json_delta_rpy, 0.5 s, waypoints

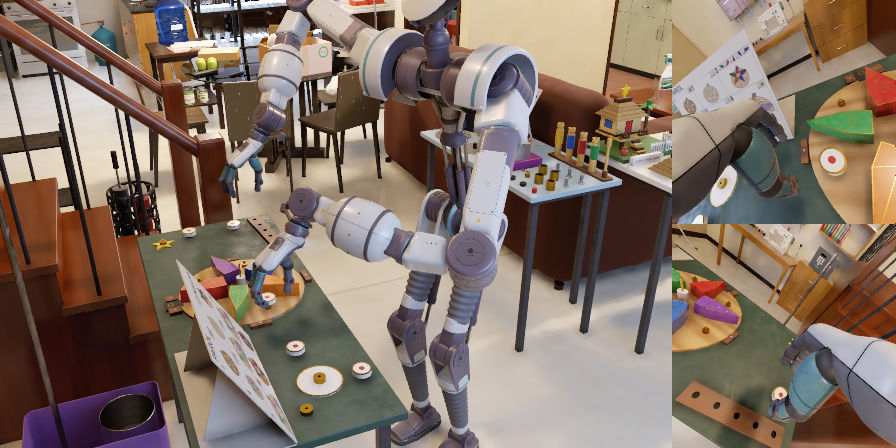R 380 -541 964, 0 1 -100, 98 -21 0, 66, tips 21 15 154, 30 101 155, 6 101 154. L 626 -22 898, 0 1 -100, -100 -7 0, 66, tips 22 -15 153, 30 -101 155, 6 -101 154. Camera 1435 1262 1819, -56 -70 -43, -77 64 -3

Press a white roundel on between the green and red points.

{"right": {"position": {"x": -0.4, "y": 0.2, "z": -0.2}, "rotation": {"roll": -0.1, "pitch": 0.1, "yaw": 0.0}, "grip": 0.56, "thumb": {"thumb_x": 0.1, "thumb_y": -0.6, "thumb_z": 0.0}, "index": {"index_x": 0.0, "index_y": 0.2, "index_z": 0.0}}, "left": {"position": {"x": 35.3, "y": 133.6, "z": -31.2}, "rotation": {"roll": -0.9, "pitch": 0.3, "yaw": -21.1}, "grip": 0.56, "thumb": {"thumb_x": 0.1, "thumb_y": 0.6, "thumb_z": 0.8}, "index": {"index_x": -0.1, "index_y": 0.3, "index_z": 0.1}, "middle": {"middle_x": -0.5, "middle_y": -0.3, "middle_z": 0.5}}}
